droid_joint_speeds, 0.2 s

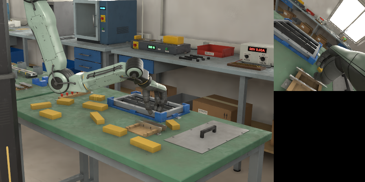R joints 48 10 100 37 -86 -55, 510 -275 84, 10 3 -99, 97 22 10, 26, tips 20 34 148, 30 79 150, 8 79 149, -13 49 80. Torso joints 751. Base. Camera -472 -1691 624, 51 82 -26, 85 -53 0

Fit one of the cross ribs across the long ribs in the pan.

[0.14, -0.01, -0.23, 0.06, 0.11, -0.24, 0.78, 0.000, 0.000, 0.000, 0.000, 0.000, 0.000, 0.000, 0.000, 0.000, 0.000, 0.000, 0.000, 0.000, 0.000, 0.000, 0.00]
